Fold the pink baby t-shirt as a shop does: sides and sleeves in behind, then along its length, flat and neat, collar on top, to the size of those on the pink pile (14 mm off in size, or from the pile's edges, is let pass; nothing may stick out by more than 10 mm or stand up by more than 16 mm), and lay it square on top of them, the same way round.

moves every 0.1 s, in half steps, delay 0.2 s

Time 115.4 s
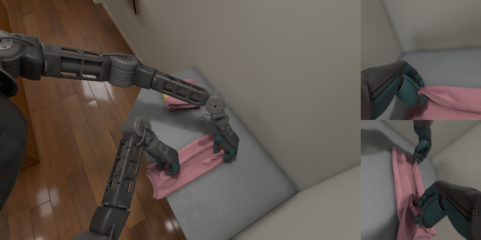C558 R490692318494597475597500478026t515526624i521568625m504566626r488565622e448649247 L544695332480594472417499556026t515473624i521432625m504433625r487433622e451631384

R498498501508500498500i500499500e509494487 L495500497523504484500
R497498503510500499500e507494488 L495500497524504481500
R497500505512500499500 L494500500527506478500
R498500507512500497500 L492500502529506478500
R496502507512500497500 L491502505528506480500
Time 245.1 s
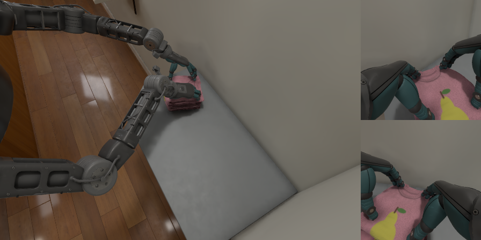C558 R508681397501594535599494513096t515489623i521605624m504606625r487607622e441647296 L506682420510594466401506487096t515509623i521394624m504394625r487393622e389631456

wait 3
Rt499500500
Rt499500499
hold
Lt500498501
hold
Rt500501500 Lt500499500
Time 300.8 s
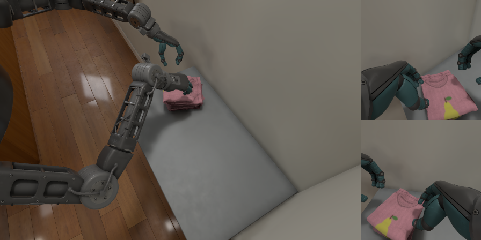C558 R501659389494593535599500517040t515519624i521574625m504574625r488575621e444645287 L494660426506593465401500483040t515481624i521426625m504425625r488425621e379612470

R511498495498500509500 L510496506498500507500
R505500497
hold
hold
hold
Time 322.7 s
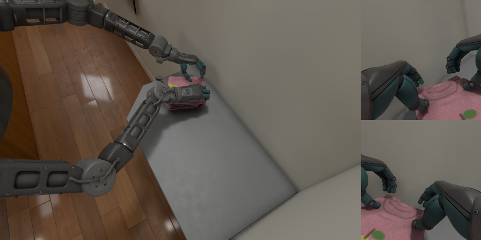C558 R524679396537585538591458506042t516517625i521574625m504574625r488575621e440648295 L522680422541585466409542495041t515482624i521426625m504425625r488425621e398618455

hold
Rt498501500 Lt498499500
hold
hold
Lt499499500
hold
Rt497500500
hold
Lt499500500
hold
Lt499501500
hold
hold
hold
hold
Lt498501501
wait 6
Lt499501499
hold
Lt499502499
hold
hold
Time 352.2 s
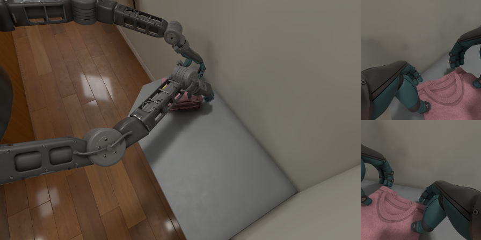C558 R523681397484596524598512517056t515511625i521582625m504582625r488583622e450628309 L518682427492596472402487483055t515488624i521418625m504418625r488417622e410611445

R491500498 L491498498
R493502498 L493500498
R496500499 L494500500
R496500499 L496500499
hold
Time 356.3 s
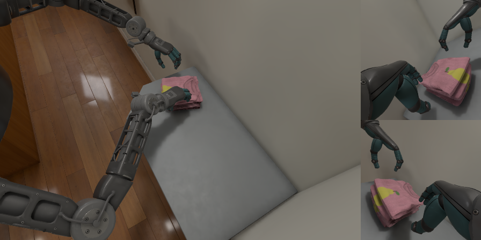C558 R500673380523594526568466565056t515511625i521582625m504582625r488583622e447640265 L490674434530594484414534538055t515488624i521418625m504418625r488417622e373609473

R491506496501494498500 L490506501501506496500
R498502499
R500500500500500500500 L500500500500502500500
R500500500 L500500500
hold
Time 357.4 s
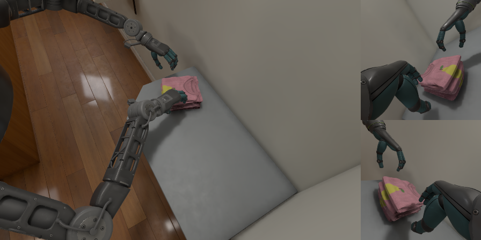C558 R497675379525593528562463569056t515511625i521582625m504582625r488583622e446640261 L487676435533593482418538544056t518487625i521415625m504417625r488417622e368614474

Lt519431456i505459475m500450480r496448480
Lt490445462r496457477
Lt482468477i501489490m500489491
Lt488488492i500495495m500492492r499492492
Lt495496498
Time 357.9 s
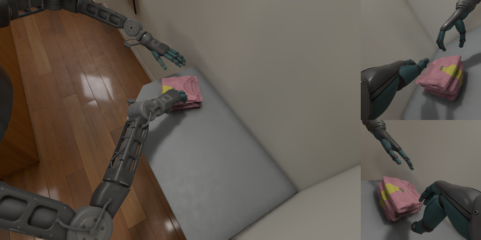C558 R497675379525593528562463569056t515511625i521582625m504582625r488583622e446640261 L487676435533593482418538544031t564403579i527360600m504353609r483359602e368614474

Rt505502500i500504500m500501500
Rt530518498i501516499m500512502r499504500
Rt551542486i503536491m500537499r499515500
Rt548562468i504547481m500557486r497538494
Rt518569456i504542475m500550480r496552480 Lt501501500
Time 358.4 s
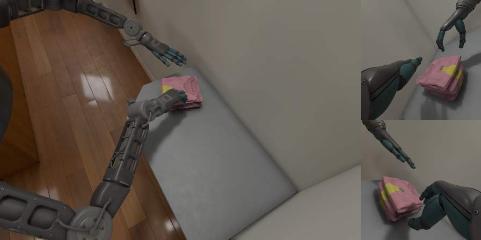C558 R497675379525593528562463569056t534520625i522593625m504590627r487585622e446640261 L487676435533593482418538544029t556396574i527356597m504347602r482355598e368614474

Rt488557461i502523483r496542477
Rt486530478i501510490m501511491 Lt499500500
Rt493510492i501504495m501508493r499508492 Lt499500500
Rt495502500m500506494
hold
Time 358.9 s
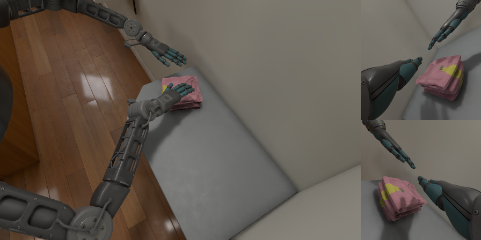C558 R497675379525593528562463569028t560602574i526641599m504649607r483642600e446640261 L487676435533593482418538544030t556396574i527356597m504347602r482355598e368614474

R500502500500498500500m500502497r500501499
R498502499501496498500t498501500m500503497 L498502499499504498500
R494504500501494498500m500503497 L495504497499508498500
R490506501502490499500m500502497 L491508496499510498500
R490508501504488499500m500501498 L491510496499512498500
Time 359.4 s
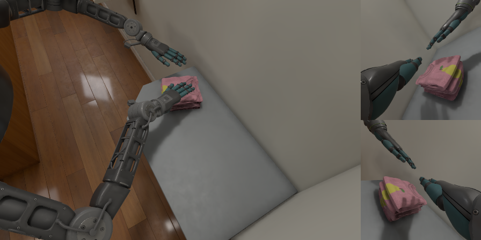C558 R497675379525593528561462569029t556604574i527643597m504653604r482645597e446640260 L487676435533592482419538545030t555396574i527356597m504347602r482355598e368615474

R489510499503486497500 L491512496497514497500
R485514500503484497500m500501498 L488512495497516497500
R486514502505482497500m500502497 L488514493497516497500
R488514501505482497500 L490514492497518497500
R490514501504482499500m500503497 L490516494497518497500
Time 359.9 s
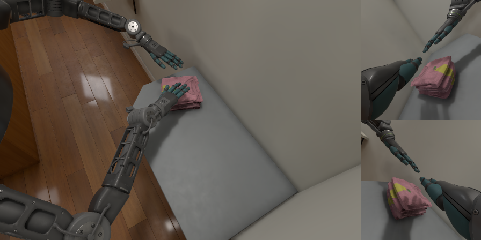C558 R493678379523591534551459576028t555604574i527643597m504651605r482645597e446639257 L484679433533591476427541554030t555396574i527356597m504347602r482355598e366620472

R488516501504482499500 L490516494497518497500e506514490
R488516503504482499500m500503496 L490516494497516497500
R488516503504482499500m500502497 L491518496497516497500
R490516503504482499500m500500499 L492518494495518497500
R492518502504482499500m500499501 L492516494496518499500
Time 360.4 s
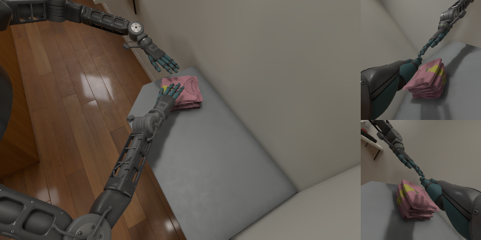C558 R490681380519589541537455581029t555604574i527643597m504654602r482645597e447635255 L481683431532589468438545564030t555396574i527356597m504347602r482355598e367625470

R495518503504484499500m500499501 L492518494498518499500
R493518506504484499500 L493518496497518497500
R490518509504480499500 L494520493497518497500
R492518508504478499500 L495520491498520499500
R496520507504478499500 L497520488496522499500
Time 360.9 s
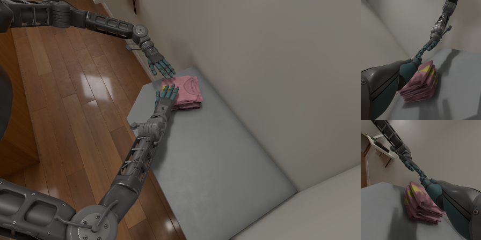C558 R488686382513587547523451584029t555604574i527643597m504653602r482645597e453627257 L479687429528587460451549572030t555396574i527356597m504347602r482355598e371630466

R496522507504480501500 L499520488496520499500
R495522505504484501500 L497522490498516499500
R495520503502488499500 L498520494499512498500
R497520503 L498520499500506500500
R499518502 L499518498
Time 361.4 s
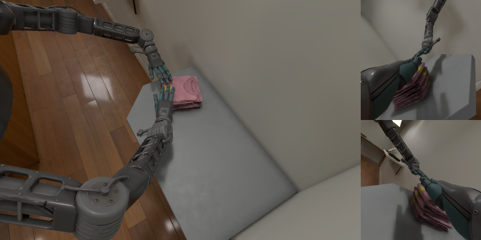C558 R486692384505585552508448585029t555604574i527643597m504653602r482645597e460614267 L478693426522585453464552577030t555396574i527356597m504347602r482355598e378634460

R498518501 L500516500
R500514500 L500514500
R500510500 L500510500
R500506500 L500508500
R500504500
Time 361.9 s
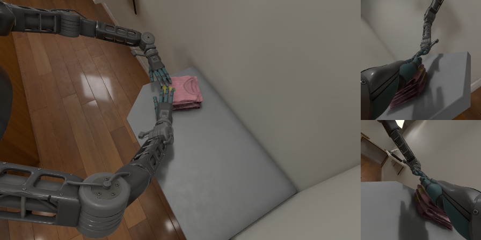C558 R486696384504585552506448585029t555604574i527643597m504653602r482645597e460615270 L478697426521585452466552578030t555396574i527356597m504347602r482355598e381636457

L500502500
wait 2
R500502500
L500502500
R500504500 L500506500
R502506499 L502508499
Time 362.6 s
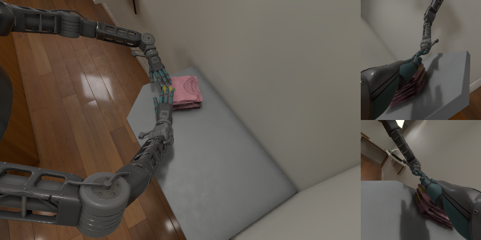C558 R486697384504585552506448585029t555604574i527643597m504653602r482645597e460616271 L478698426521585452466552578030t555396574i527356597m504347602r482355598e381636457

R502508499 L504508501
R504508501 L504506501
R504506501 L504504501
R506504500 L505506503
R507504502 L507504502
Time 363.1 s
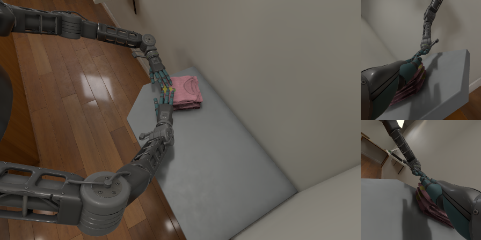C558 R486698384504585552506448585029t555604574i527643597m504653602r482645597e460617272 L478699426521585452466552578030t555396574i527356597m504347602r482355598e383637455

R509502502 L508504500
R509502502 L511502501
R511502501 L509504502
R509504502 L509504502
R507506502 L506506500
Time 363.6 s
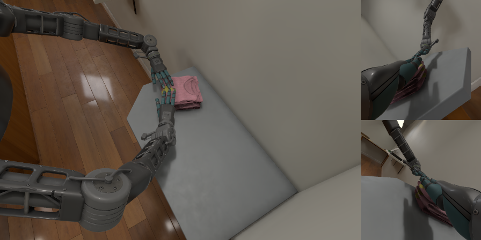C558 R488699384504585552506448585029t555604574i527643597m504653602r482645597e460617273 L480700426521585452466552578030t555396574i527356596m504346602r483355597e385637453

R504506501 L506506500
R504506499 L504508501
R504506499 Li500501501r499501501
R502506499 L502506499m500501501
R502504499r499499501 L502506501r498502502
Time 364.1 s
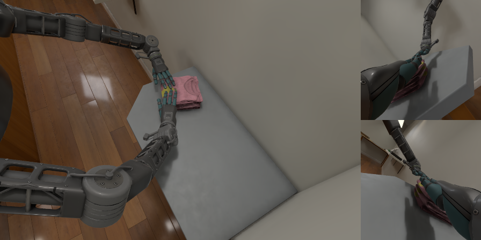C558 R490700385504585552506448585029t555604574i527643597m504653602r483645597e460617275 L482702427522585452466553578030t555396574i527356596m504346601r483354596e388637451

R502504499 L502506499m500501502r498502503
hold
Rr499498502 Lm499502503r498503504
Ri499500500m500499501r499498503 Li500501502m499502502
Lm499503503
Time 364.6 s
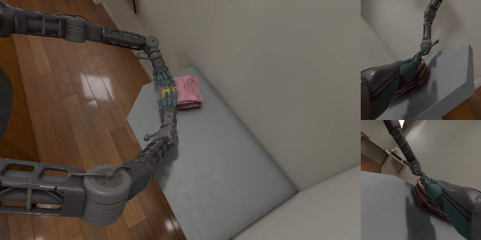C558 R490701385504585552506447585029t555604574i527643597m505654601r483646596e460618276 L482702427522585452466553578031t555396574i527356596m505345601r483353596e389638450

Lr499504504
Rm499499502 Lm499502502
Ri500500501r498497503 Li499501501m499502502
R500502500
Li499500499r499504504
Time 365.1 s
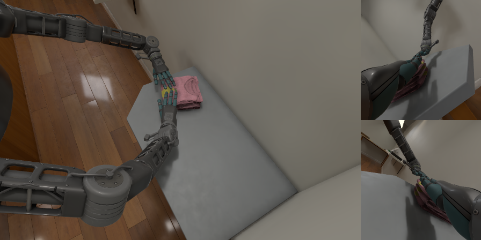C558 R490701385505585553506447585029t555604574i527643596m505654601r483646597e460618276 L482702427522585452467553578030t555396574i527356597m505346602r482355597e389638450

Li499501500
Rm500499501
L499506502
hold
Rm500499501 Li500500501
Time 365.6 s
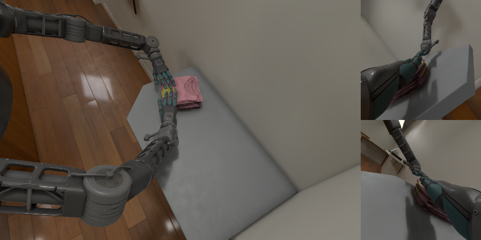C558 R490701385505585553506447585029t555604574i527644597m504653602r483645597e460618276 L482702427522585452467553578029t555396574i526357597m504346602r482355597e389638450

hold
R500500500 L499502502r499504505
R500496500 L499500502
R500490500m500499500 L499494502e497492511
R500484500r498498502 L500486500e494488516
R502476499 L501476502m500502502e489488520
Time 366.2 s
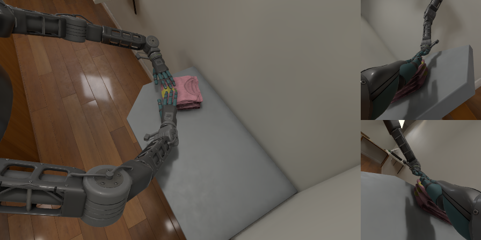C558 R490701385505585553506447585029t555604574i527644597m504653602r482645597e460618276 L482702427522585452467553578030t555396574i527357597m504347602r482355597e389637451

R500468500m500501499 L501470502i500500499m500500501r499502502
R499466498498504501500r501501499 L501466502501494502500m500499499r500500499
R499464498496510501500r502502498 L499464504502488501500r501497497
R501466496494516502500 L498464507505484503500r501497496
R499466496494520502500 L498466507505480505500m500501500
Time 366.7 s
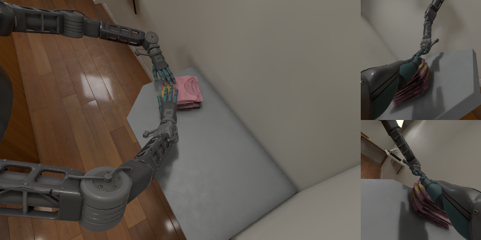C558 R490694385505586552507448585029t555604574i527643597m504653602r481643599e461613272 L482695427522585453464552578029t555396574i527357597m504347603r481359601e385635456

R500470494492522502500 L499468504505480503500m500501500r500499499
R500472494492520502500 L499470504505480503500m500496495
R503472495494518502500 L503472503505482505500
R505474497494518502500 L505474505505482505500
R508476498494518502500 L505474505505482503500e483472521
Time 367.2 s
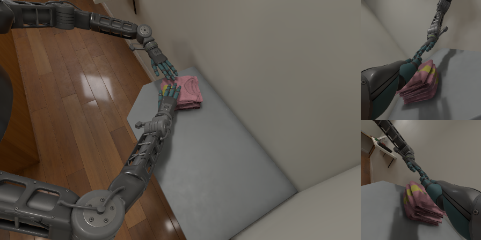C558 R491686383512589544523454586029t555604574i527643597m504653602r482645598e457619261 L482687429526588461450547573027t555396574i527357596m504353609r482355597e375630464

R506476498492518502500 L505476505505482505500
R506478500493518504500 L505476505505482505500
R508478500493518504500 L507480504505482505500
R508484500494516502500 L507484502505484505500
R506486500494514502500 L507486502505488505500
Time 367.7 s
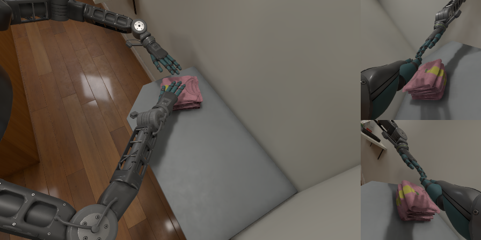C558 R492679382516592536538460583029t555604574i527643597m504653602r482645598e453628258 L484680431528591471436540566028t555396574i527357596m504350606r482355597e371623469

R506490500495510503500 L505488503503490503500
R506492500497508503500 L505490503502492501500
R504494499498506501500 L502496501502494501500
R500498500498504501500 L502498499502496501500
hold
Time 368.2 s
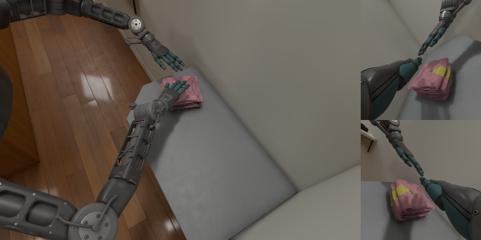C558 R495676382518594530549465580029t555604574i527643597m504653602r482645598e452629260 L485677432527593477428535559028t555396574i527357596m504350606r482355597e370618472

hold
R500500500
hold
hold
R502500499498502501500 L500500500501498502500
R502500499497504503500 L502500501501496504500
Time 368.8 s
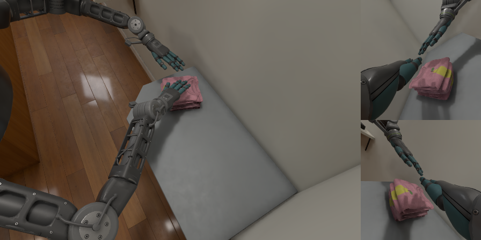C558 R495675381518594529550466580029t555604574i527643597m504653602r482645598e452630260 L485677432527594479426534558028t555396574i527357596m504350606r482355597e370617472

R504500501493506506500 L504498501504494507500
R506500500489508507500 L504500501507492512500
R508500498486512510500 L507500502510488516500
R508504498485514512500 L507504502510486516500
R508506500485514512500 L507506502510486516500
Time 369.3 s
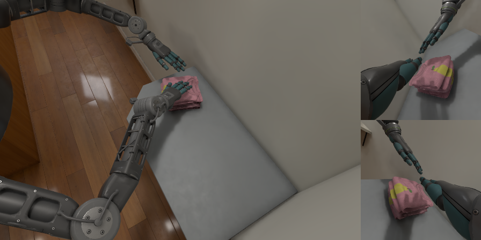C558 R495676381515596522556473579029t555604574i527643597m504653602r482645598e453629262 L486677432521596484421527555028t555396574i527357596m504350606r482355597e372615472

R506508500486512510500 L507508502510488516500
R506510500488512509500 L507510502507490512500
R508510498488510509500 L507512502507490511500m500501500
R506512498491508506500 L505514503505492509500m500497496
R506514500493506504500 L507512502504494507500e519494493
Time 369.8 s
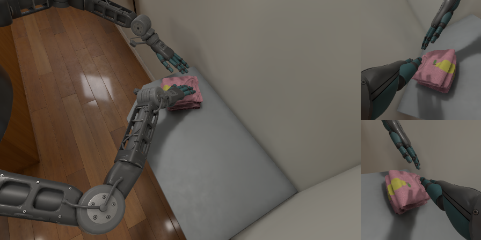C558 R497678380508599510566488574029t555604574i527643597m504653602r482645598e455627269 L487679433510599494413512548028t555396574i527357596m504350606r482355597e378609471

R504518501 L504516501e515496494
R506516500 L504516501502498501500
R506522498 L504522501
R504526501500500500500 L504528501
R502526501 L502528501
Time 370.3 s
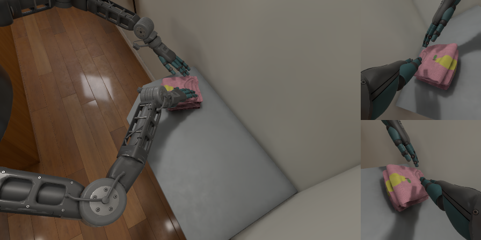C558 R499682380504600504570494572029t555604574i527643597m504653602r482645598e456627273 L489683434505600498410505544028t555396574i527357596m504350607r482355597e382609470

R501524502 L502522501
R500520500 L502516499
R500514500 L499514498
R500510500 L500512500
R500506500 Lm501500499
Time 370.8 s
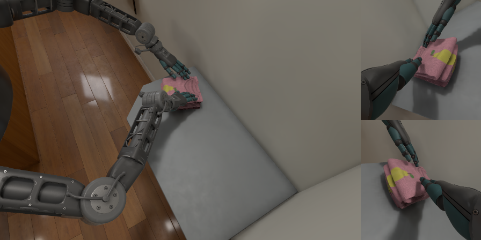C558 R499688380504600504570494572029t555604574i527643597m504653602r482645598e455630274 L489689434505600498410506544028t555396574i527357596m504350606r482355597e384612468

L500504500m501496495
Lm500499498
R499502498 Lm500496493
Lm500499496
Lm500498495
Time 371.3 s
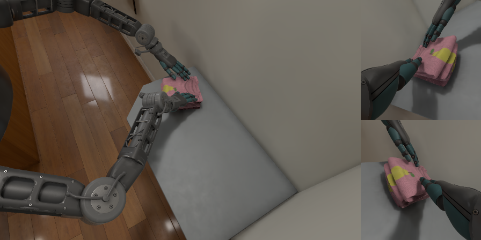C558 R499689380504600504570494572029t555604574i527643597m504653602r482645598e454630274 L489690434506600497410506544029t555396574i527357596m504349605r482355597e384612468

Lm500498493
L500500500
R500500500m500500501 Lm500498499
Lm500497499
Lm500502505
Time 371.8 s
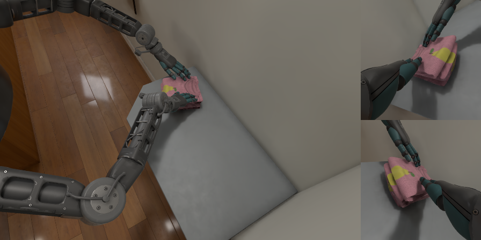C558 R499689380504600504570494572029t555604574i527643597m504653601r482645598e454630274 L489691434505600498410506544030t555396574i527357596m504345597r482355597e384612468

hold
Lm500503505
hold
hold
Rm500499500 Lm500501500
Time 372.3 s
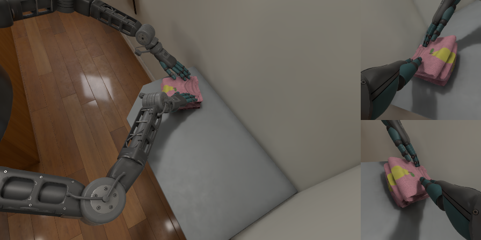C558 R499689380504600504570494572029t555604574i527643597m504654602r482645598e454630274 L489690434505600498410506544030t555396574i527357596m504345601r482355597e384612468

R502502499 L501502502m500500499
R504502501 L502502501m500501500
R504502501 L506502500
R506500500 L506500500
R508500500 L506500500m500501501
